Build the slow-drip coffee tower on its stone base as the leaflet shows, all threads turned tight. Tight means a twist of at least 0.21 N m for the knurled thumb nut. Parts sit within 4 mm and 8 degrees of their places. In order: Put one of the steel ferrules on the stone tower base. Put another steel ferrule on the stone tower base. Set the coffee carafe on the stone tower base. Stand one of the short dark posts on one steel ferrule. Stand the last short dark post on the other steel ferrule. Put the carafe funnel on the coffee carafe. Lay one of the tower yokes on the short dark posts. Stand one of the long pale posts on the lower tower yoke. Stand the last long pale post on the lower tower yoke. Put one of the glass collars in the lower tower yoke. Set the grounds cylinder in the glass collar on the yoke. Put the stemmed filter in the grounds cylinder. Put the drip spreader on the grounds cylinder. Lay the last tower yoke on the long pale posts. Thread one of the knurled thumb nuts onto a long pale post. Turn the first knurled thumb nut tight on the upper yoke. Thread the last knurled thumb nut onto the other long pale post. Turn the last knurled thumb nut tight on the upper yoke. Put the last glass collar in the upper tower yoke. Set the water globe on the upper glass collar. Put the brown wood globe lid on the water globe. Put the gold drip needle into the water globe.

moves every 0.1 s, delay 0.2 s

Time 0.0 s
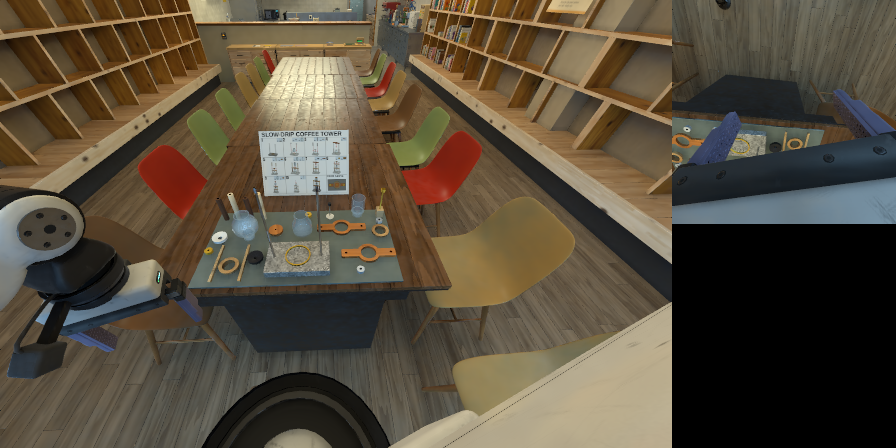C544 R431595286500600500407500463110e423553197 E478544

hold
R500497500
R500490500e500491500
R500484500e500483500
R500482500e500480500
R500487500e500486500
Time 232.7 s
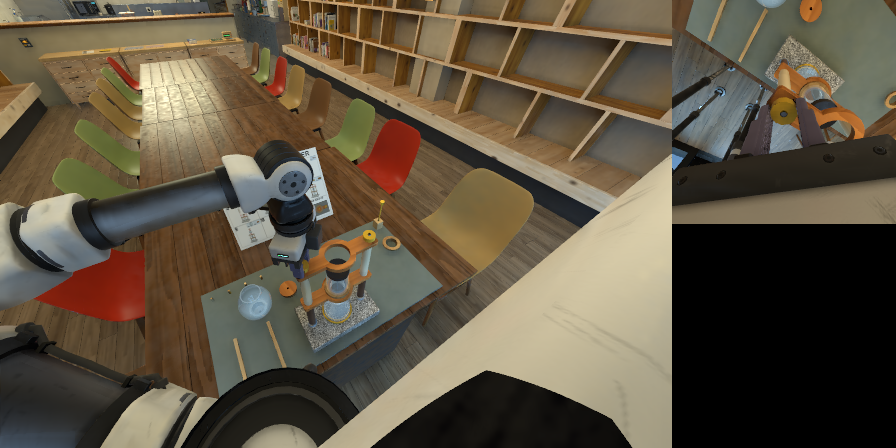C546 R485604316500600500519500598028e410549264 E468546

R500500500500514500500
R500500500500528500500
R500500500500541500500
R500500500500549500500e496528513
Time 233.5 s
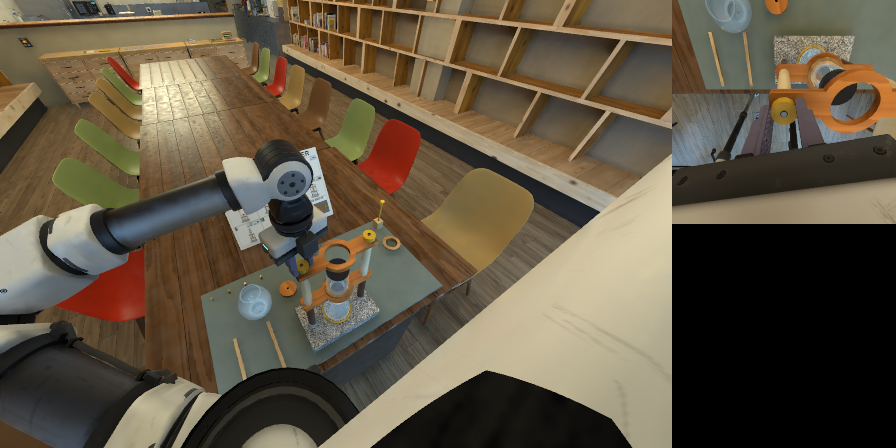C546 R484603316500600500579500561027e408560269 E468546

R500500500500555500500e500500500
R500500500500555500500e500496498
R500500500500555500500e500502501
R500500500500555500500e500500500
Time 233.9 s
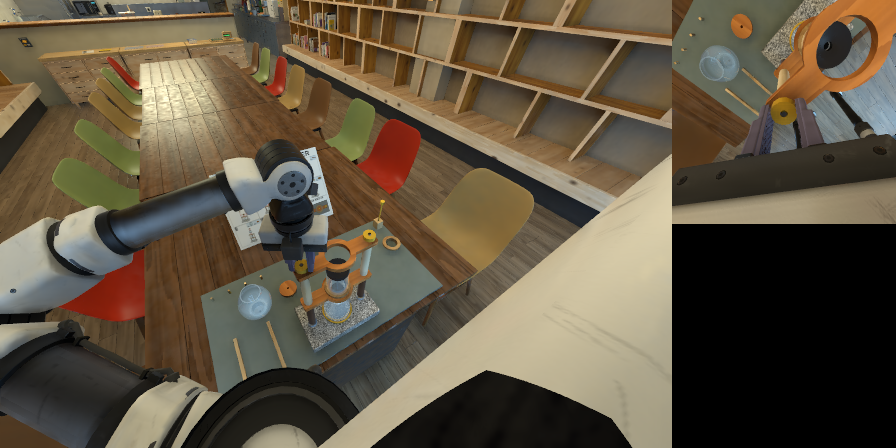C546 R484603316500600500599500488027e408560270 E468546

R500500500500555500500e500503501
R500500500500555500500e500500500
R500500500500555500500e500498499
R500500500500555500500e500498499
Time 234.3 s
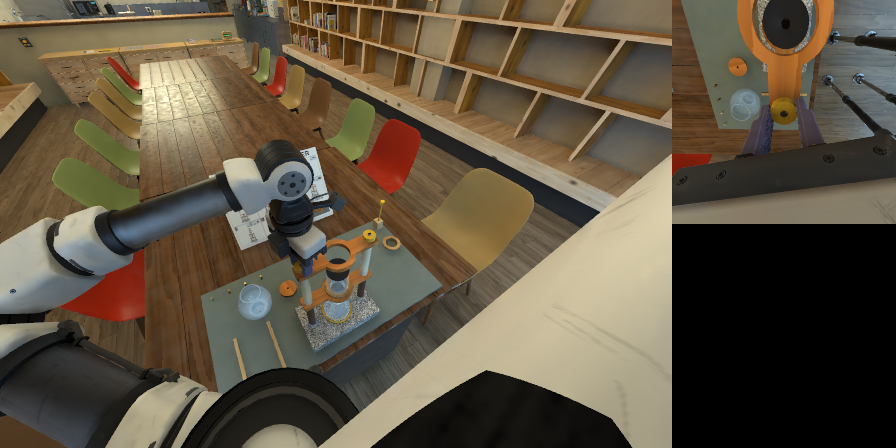C546 R484603316500600500562500422027e408561270 E468546

R500500500500555500500e500499499
R500500500500555500500e500502501
R500500500500555500500e501500501
R500500501500555500500e500502501
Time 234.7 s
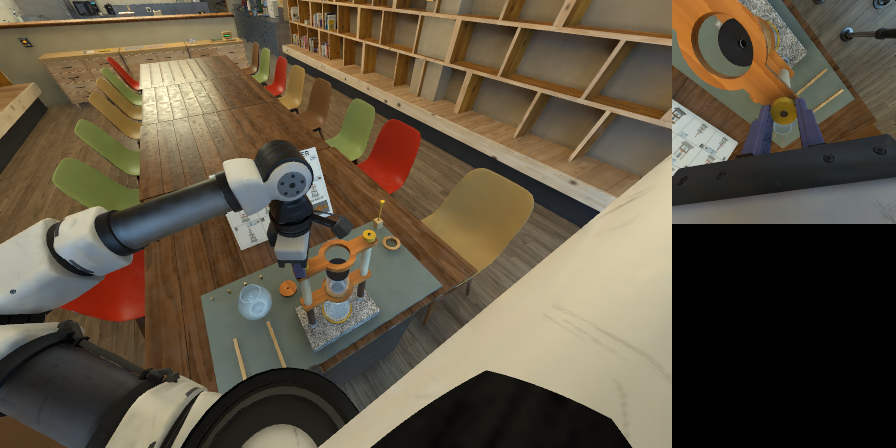C546 R485603316500600500490500401027e408560269 E468546

R500500501500555500500e501496499
R500500501500555500500e500503502
R500500500500555500500e501498500
R500500501500555500500e500503502
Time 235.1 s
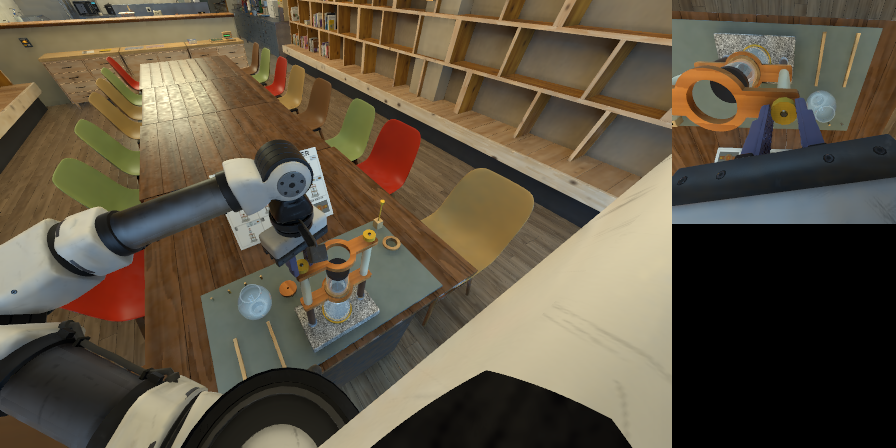C546 R485603316500600500423500436027e408560269 E468546

R500500501500554500500e501498500
R500500501500555500500e500505503
R500500501500555500500
R501500501500553500500
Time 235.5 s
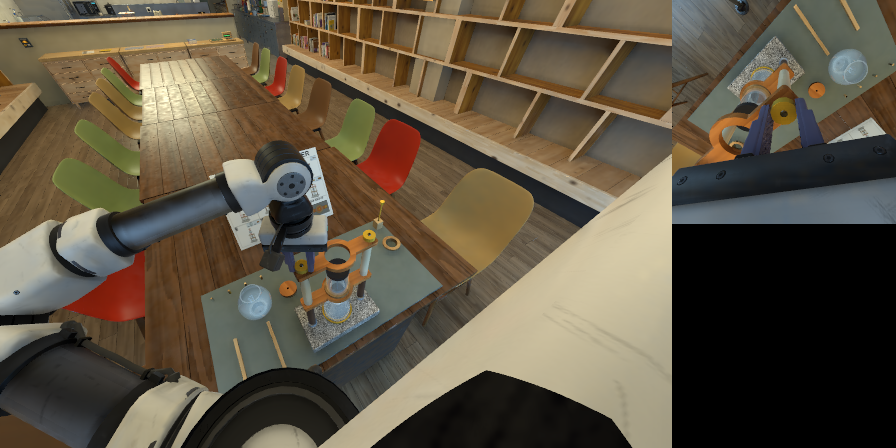C546 R484604316500600500400500508027e408561270 E468546

R501500501500545500500
R501500501500534500500
R501500501500519500500
hold
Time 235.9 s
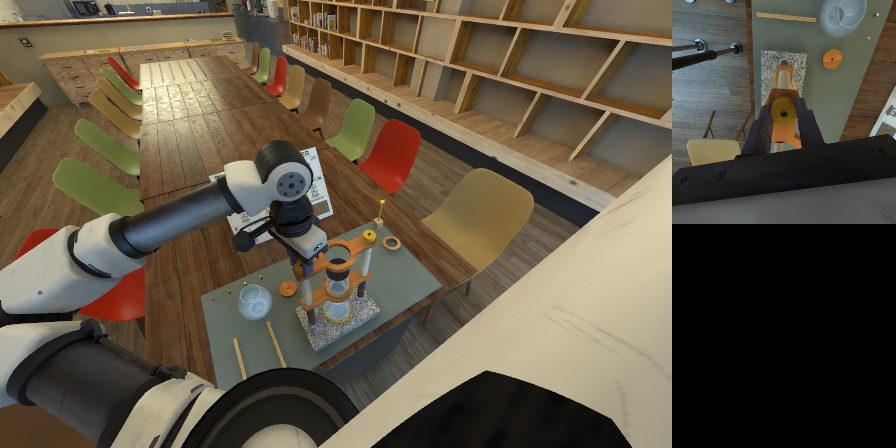C546 R485604316500600500431500572027e408568273 E468546

R501500501501501500500
hold
hold
R501500501500500500512
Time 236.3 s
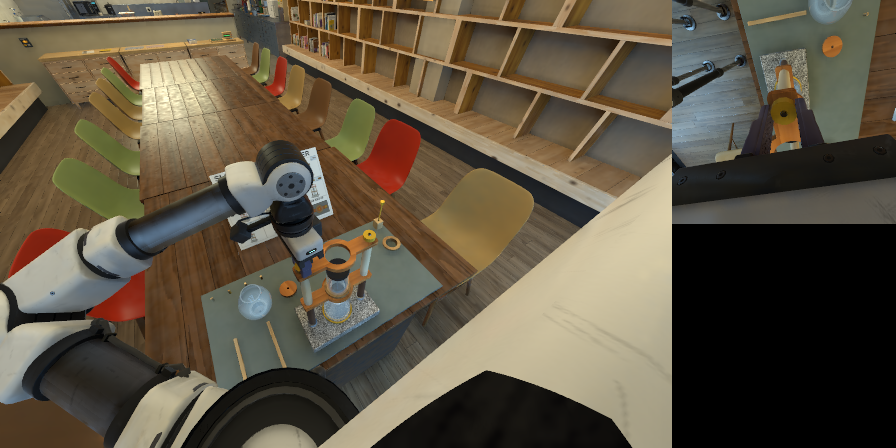C546 R484604316500600500444500583027e408571274 E468546

hold
hold
hold
hold
hold
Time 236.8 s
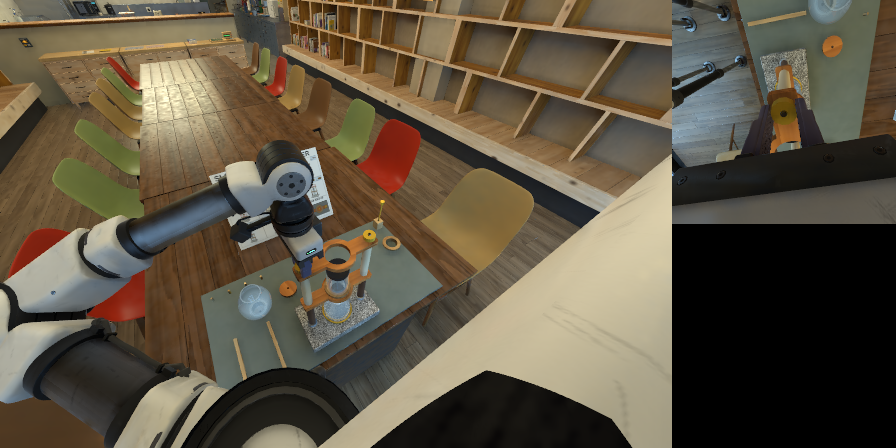C546 R485604316500600500445500583032e408571275 E468546

R499500499500497500500
R499500499500486500500
R500500500500473500500
R500500500500459500500e500478490
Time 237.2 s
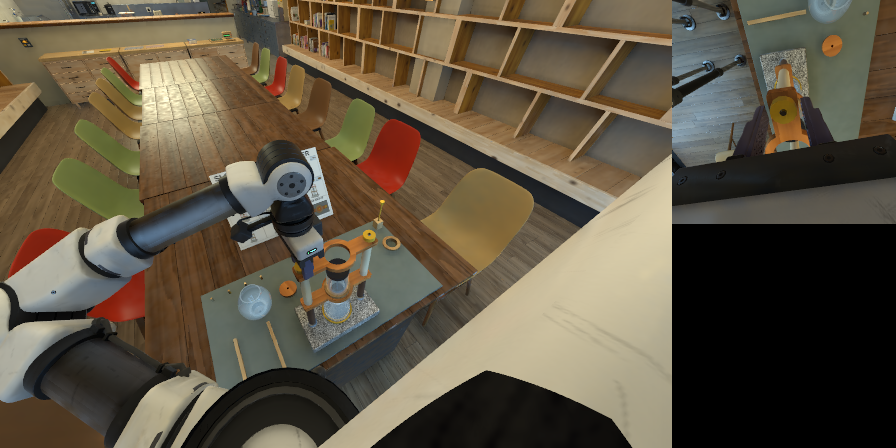C546 R485604316500600500443500582039e408571275 E468546

R500500500500450500500
R500500500500446500500
R500500500500445500500
R500500500500445500500
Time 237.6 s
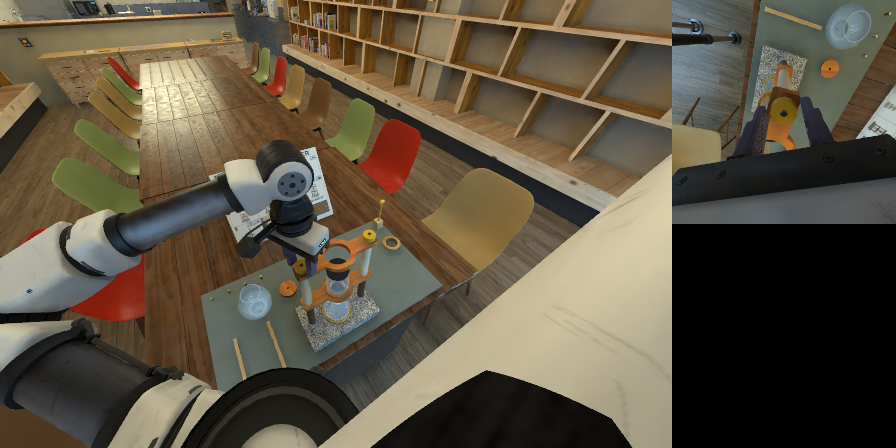C546 R485604316500600500410500543039e408563271 E468546

R500499500501445500500e504470485
R500500500501445500500
R500500500500445499500e503485492
R500500500500445499500e501496497
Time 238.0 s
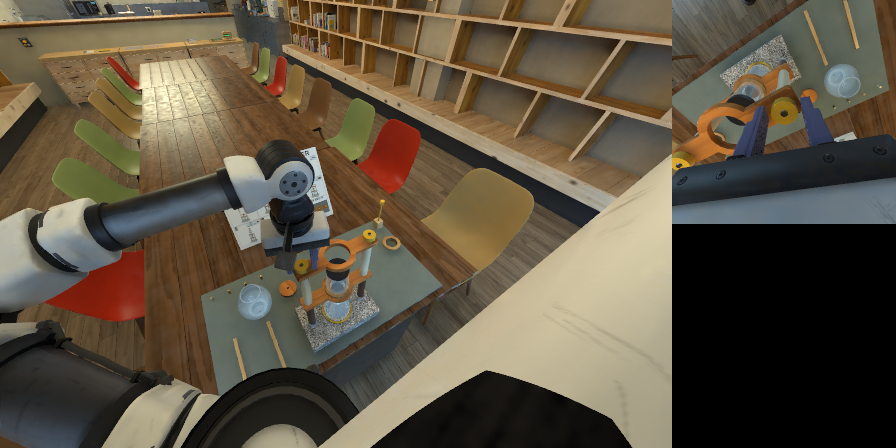C546 R485604316500600500405500468039e409552266 E468546

R500500500500445500500e499502500
R500500500500445500500e499503501
R500500500500446500500e500500500
R500500500500445500500e499502500
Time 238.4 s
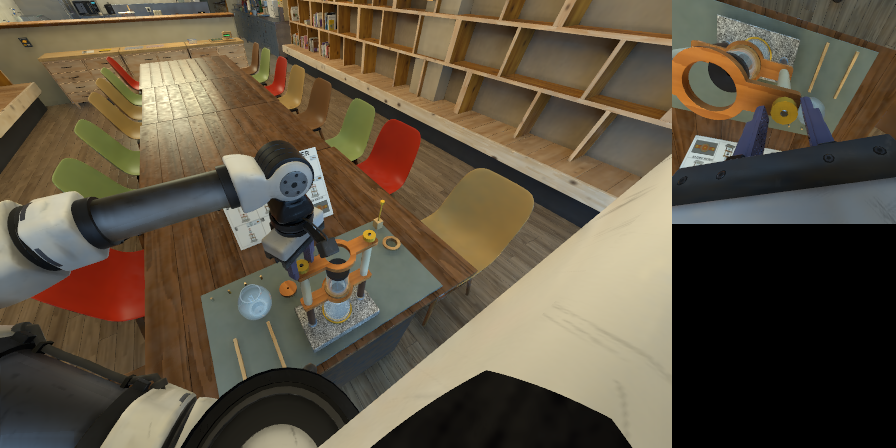C546 R485604316500600500455500411039e410547264 E468546

R500500500500445500500e501496498
R500500500500445500500e500499499
R500500500500445500500e501497499
R500500500500445500500e499502500
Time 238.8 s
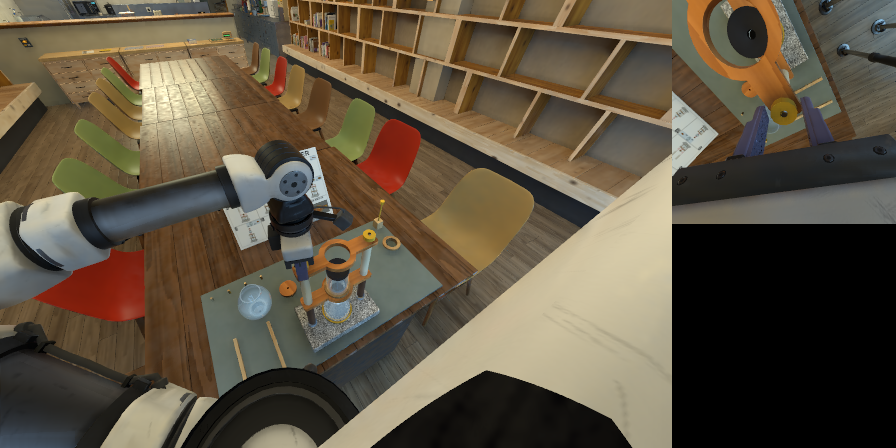C546 R485604316500600500521500402039e410548264 E468546

R500500500500445500500e499502500
R500500500500445500500e500500500
R500500500500445500500e500502501
R500500500500445500500e501499500
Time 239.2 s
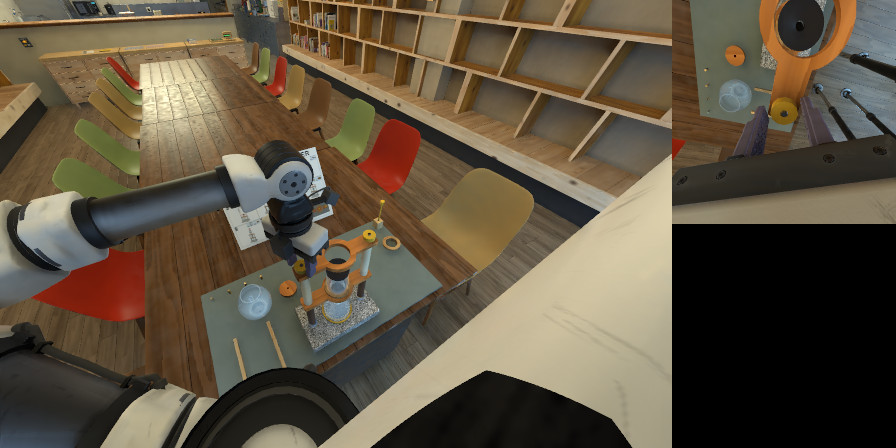C546 R485604316500600500589500454039e410548264 E468546

R500500500500445500500e500501500
R500500500500445501500e499501501
R500500500500446501500e500500501
R500500500500446500500e499502500
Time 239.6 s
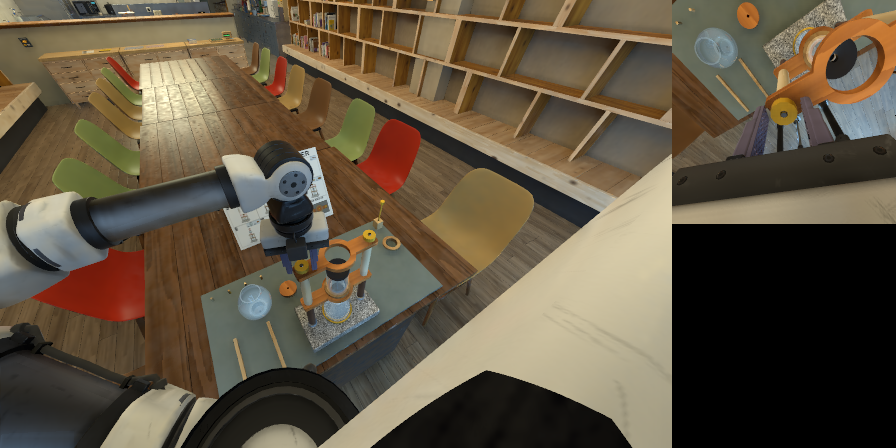C546 R485604316501600500596499529039e410547264 E468546

R500500500500447500500e500499499
R500500500500455500500e499504502
R500500500500466500500e499503501
R500500500500481500500
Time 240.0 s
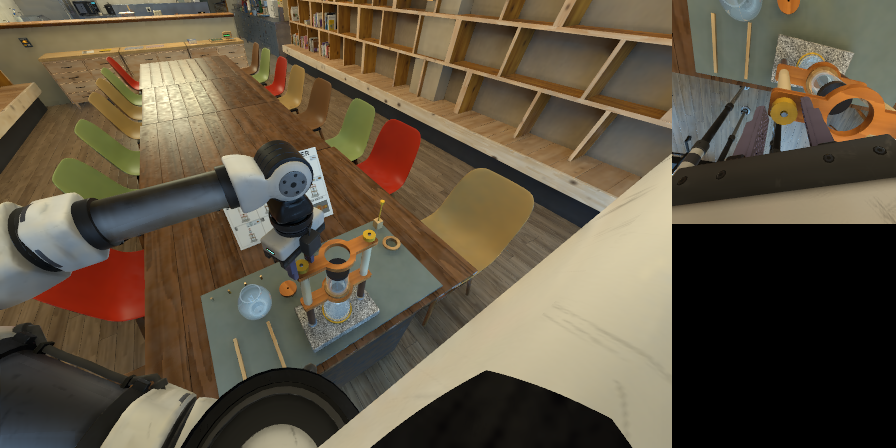C546 R485604316500600500549500587039e410548264 E468546

R500500500500492500500
hold
R500500500500500500480
hold
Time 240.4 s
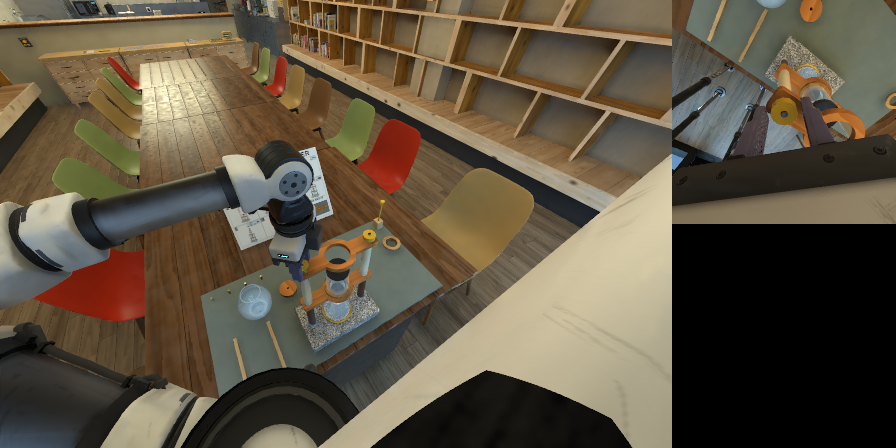C546 R485604316500600500519500598039e410548264 E468546

hold
hold
hold
hold
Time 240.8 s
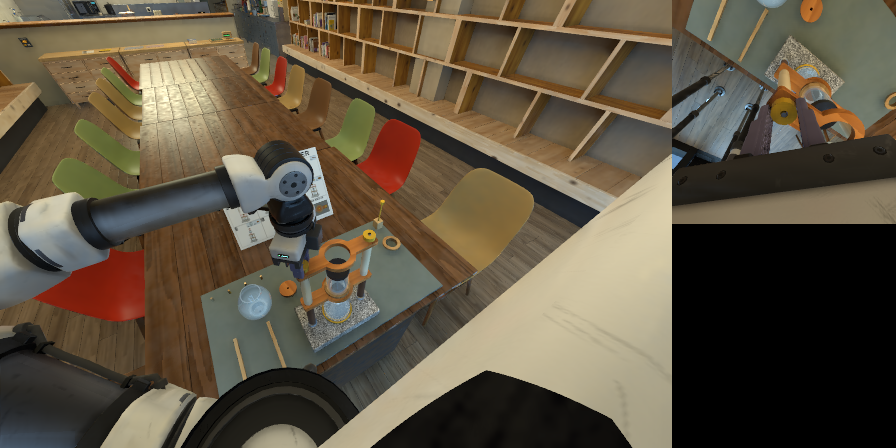C546 R485604316500600500519500598028e410548264 E468546

R500500500500503500500
R500500500500514500500
R500500500500527500500
R500500500500541500500e495524511
R501500500500550500500
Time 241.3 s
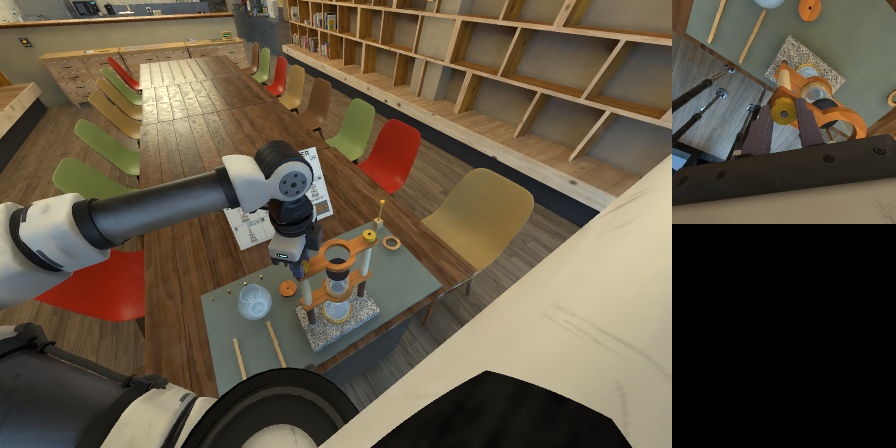C546 R484604316500600500526500597027e410549264 E468546

R501500500500555500500
R501500500500556500500e499512506
R500500500500556500500
R500500500500555500500e500501500
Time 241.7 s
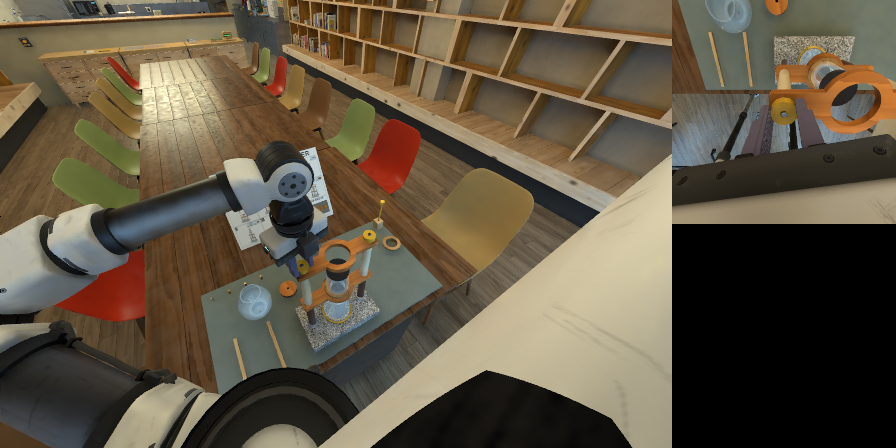C546 R485604316500600500579500561027e408559269 E468546

R500500500500555500500e500502501
R500500500500555500500e500498499
R500500500500556500500e500501500
R500500500500556500500e501497499
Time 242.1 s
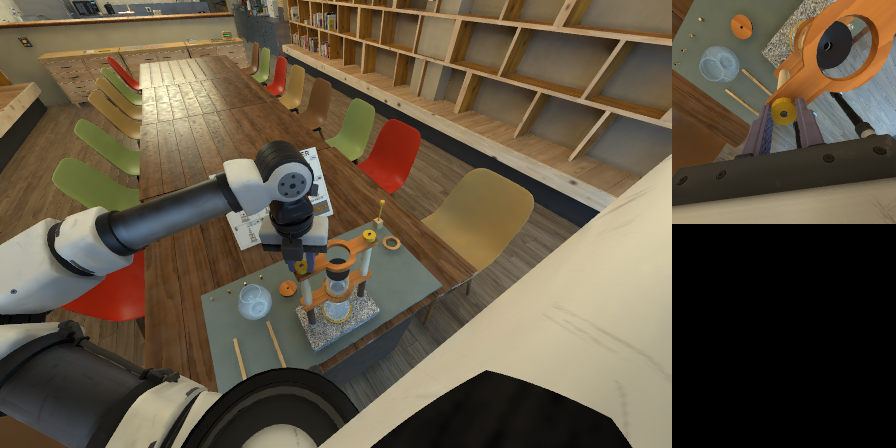C546 R484604316500600500599500487027e408561270 E468546

R500500500500556500500e500501500
R500500500500555500500e500500500
R500500500500555500500e500504502
R500500500500556500500e501500501
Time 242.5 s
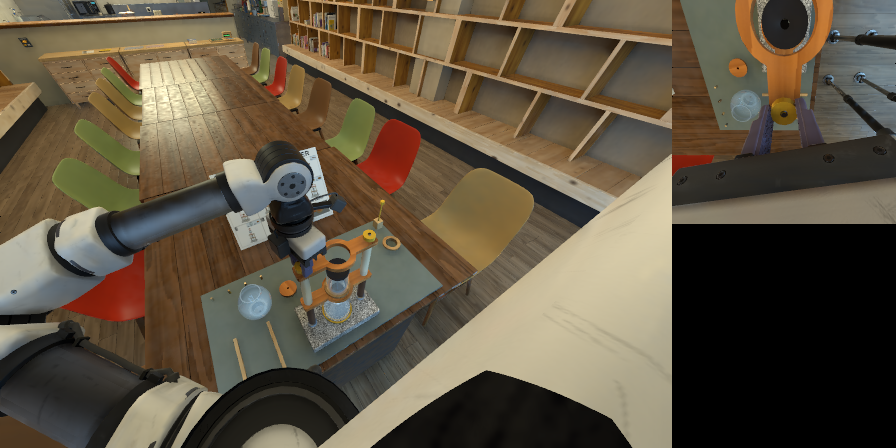C546 R485604316500600501561500421027e408561270 E468546

R500500500500556500500e501496499
R500500500500556500500e501498500
R500500500500556500500e500499499
R500500501500556500500e500502501
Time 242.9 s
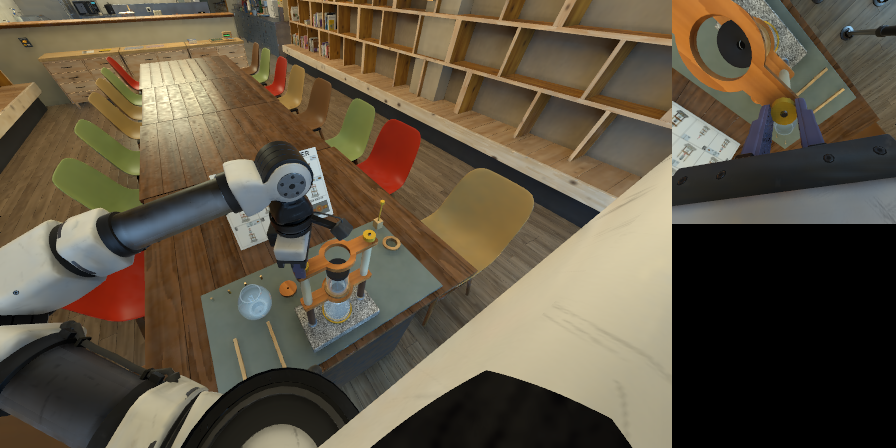C546 R485604316500600500487501401027e408561270 E468546

R500500501500555500500e501495499
R500500501500555500500e500502502
R500500501500555500500e500499500
R500500501500554500500e500505503
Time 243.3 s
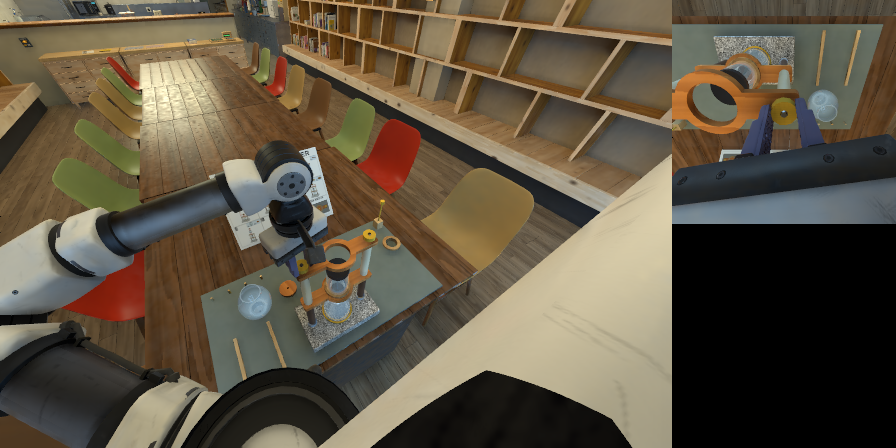C546 R485604316500600500421501439027e408561269 E468546

R500500501500546500500e500503502
R500500501500536500500e501495499
R500500501501529500500
R500500501501526500500
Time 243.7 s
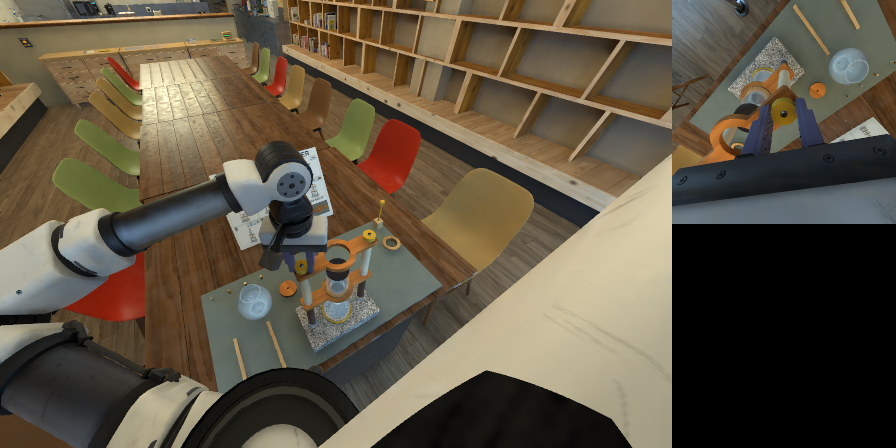C546 R484604316500600500400500507027e408562270 E468546

R500500501500526500500
R501500500500525500500
R500500500500522500500
R500500499500517500500
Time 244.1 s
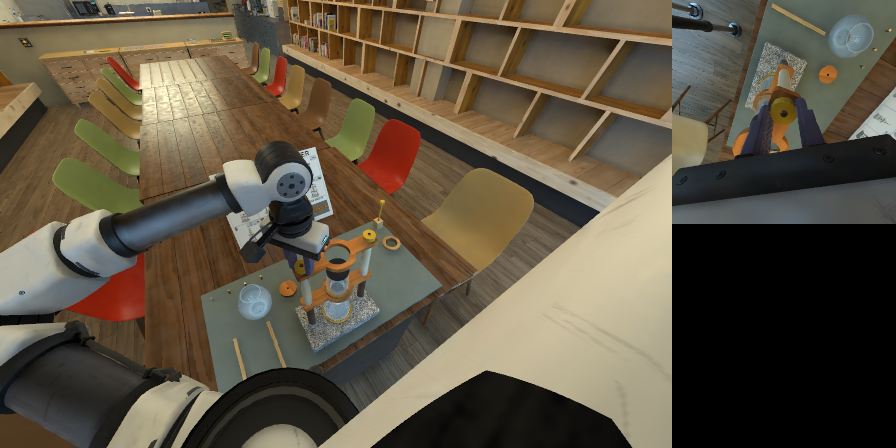C546 R485604316500600500410500544028e408564271 E468546

R500500500500510500500
hold
hold
R500500500500501500512
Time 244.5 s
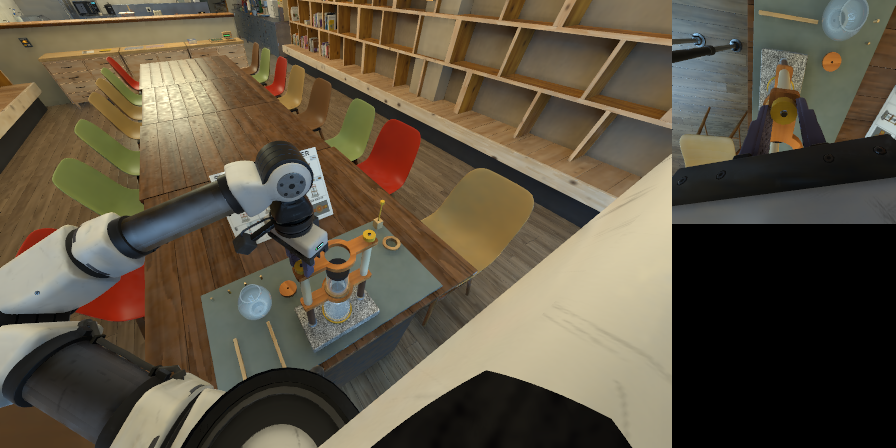C546 R485604316500600500423500563030e408567272 E468546

hold
hold
hold
R500498500
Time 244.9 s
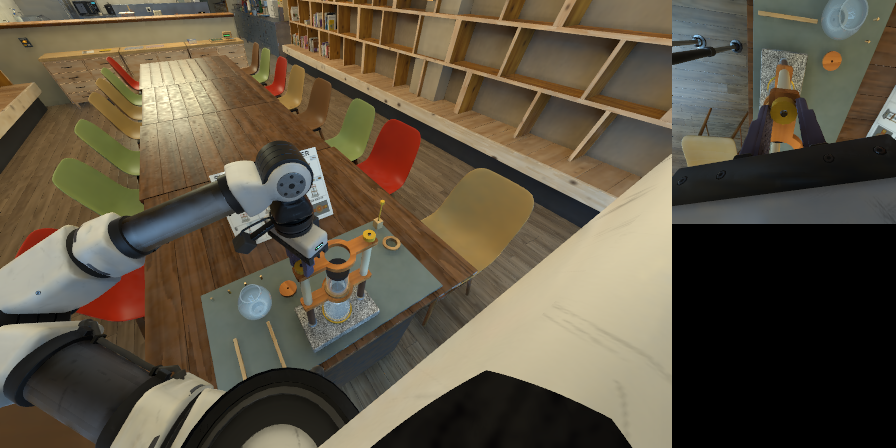C546 R485604316500600500423500564036e408567272 E468546

R500489500
R500479500e502485499
R500475500
R500477500
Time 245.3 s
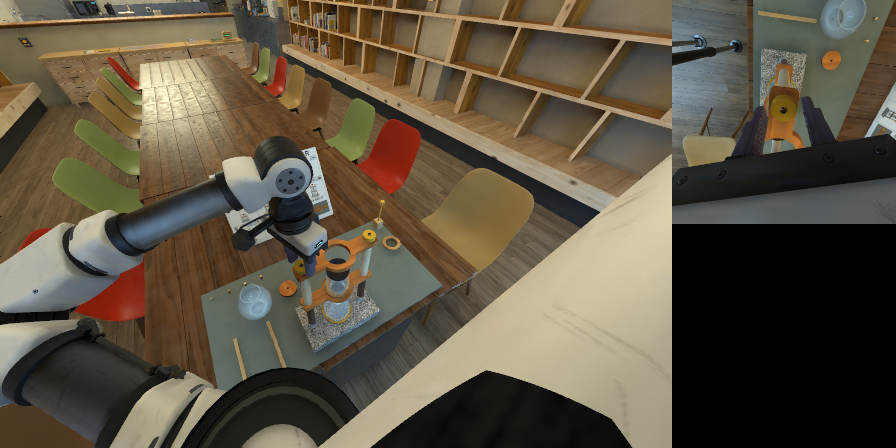C546 R485601316500600500424500564041e408566272 E468546

R500485500
hold
hold
hold
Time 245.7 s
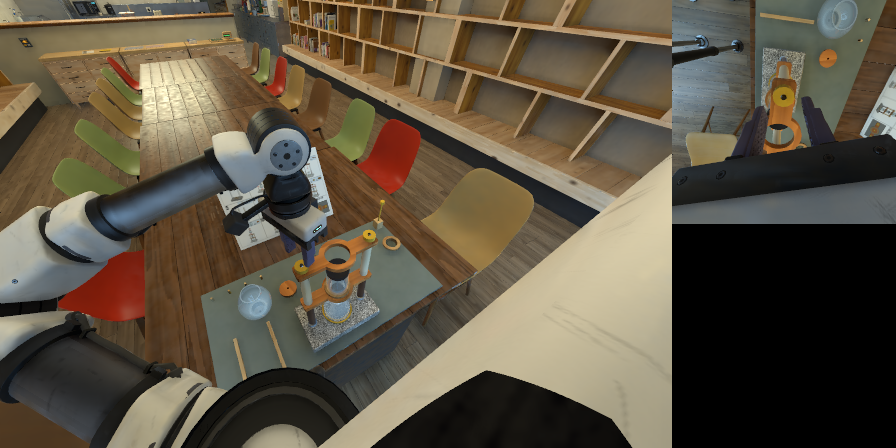C546 R485593316500600500424500565041e409561273 E468546

B499499500
B497496500
B494491500
B491486500
B487481500
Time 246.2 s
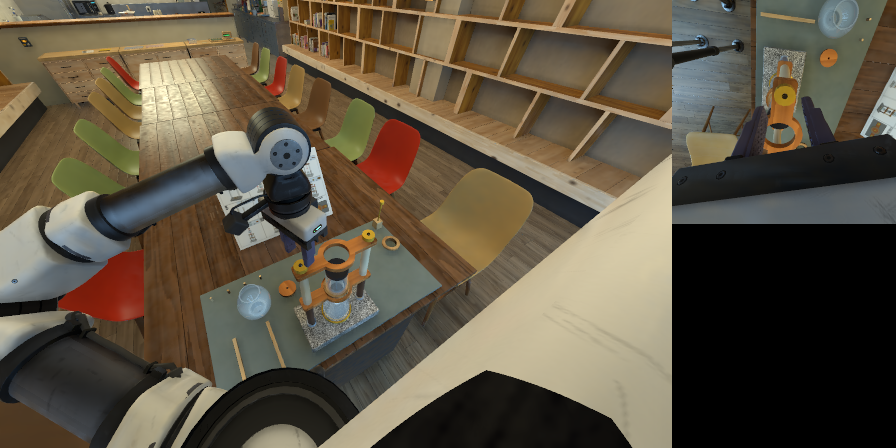C546 R485593316500600500424500565041e409561273 E468546

R501500500 B484476500
B482472499
B480468499
B477465499
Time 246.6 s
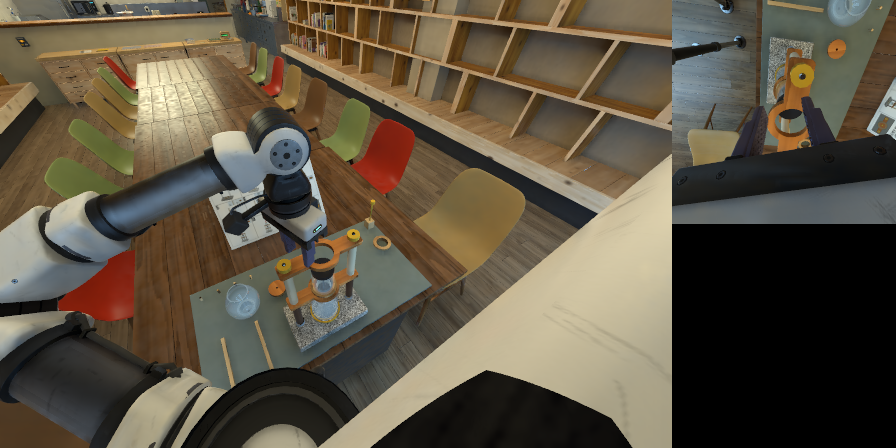C546 R485593316500600500424500565041e407561273 E468546

B475462500
B473460500
B471457500
B470456499
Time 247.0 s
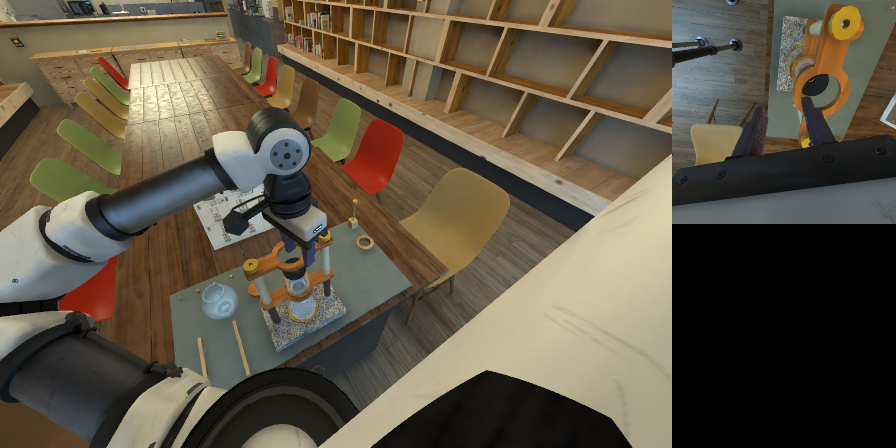C546 R485593316500600500424500565041e407561273 E468546

B470454499
B470454499
B470453499
B470454499
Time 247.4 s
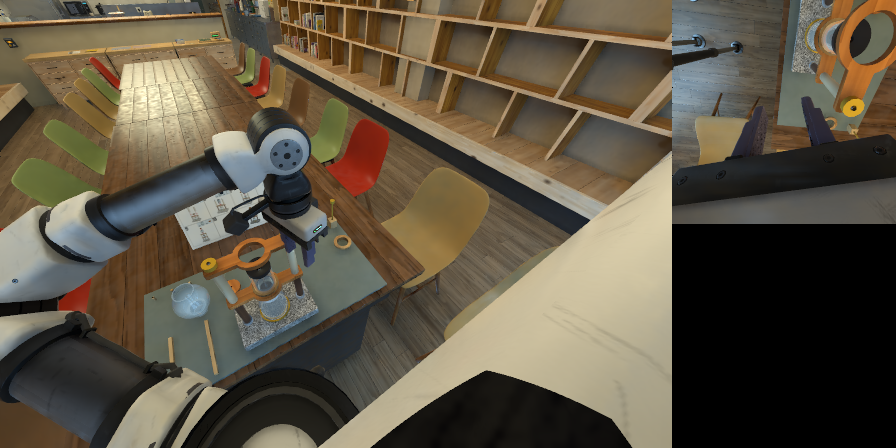C546 R485593316500600500424500565041e406561273 E468546

B470455500
B471457500
B472459499
B474462499
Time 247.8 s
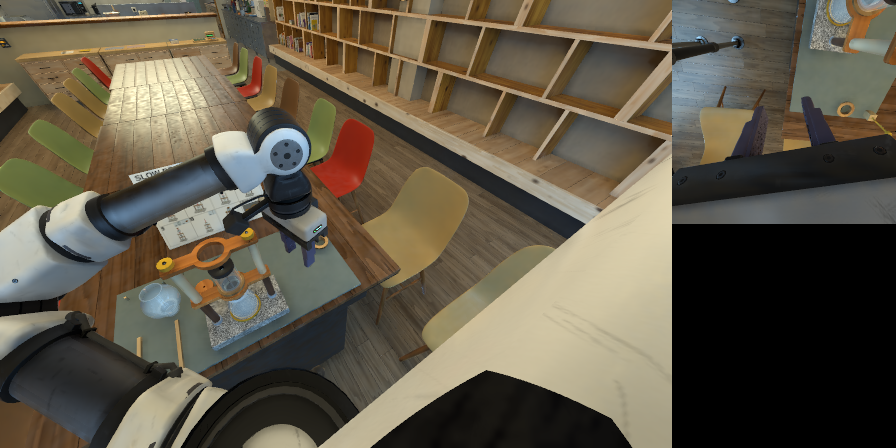C546 R485593316500600500424500565041e406561273 E468546

B477464500
B479468500
B481471499
B484476499
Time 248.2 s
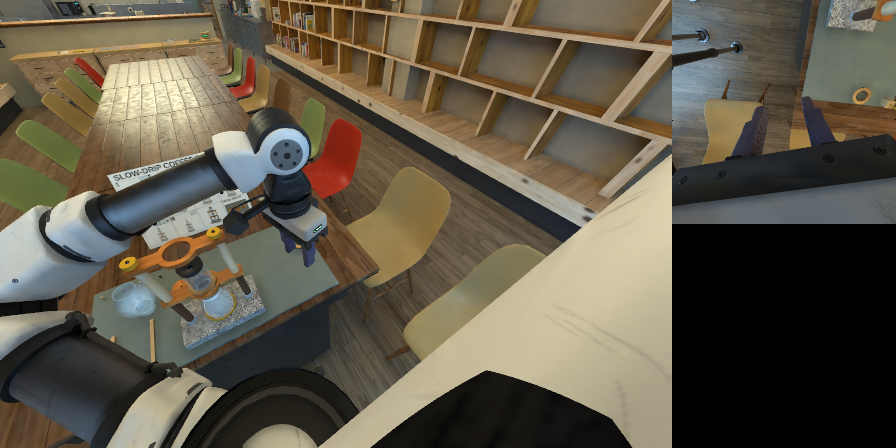C546 R485593316500600500424500565041e407561273 E468546

B487480500
B490485500
B493490500
B497495500
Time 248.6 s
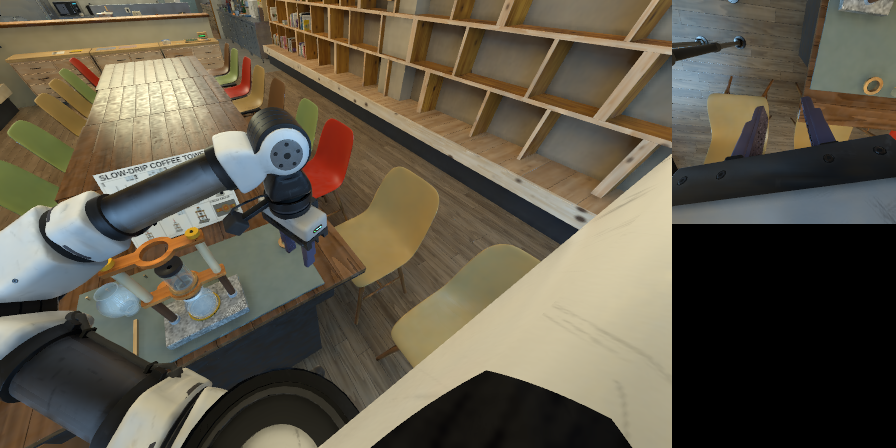C546 R485593316500600500424500565041e408561273 E468546

hold
hold
hold
hold
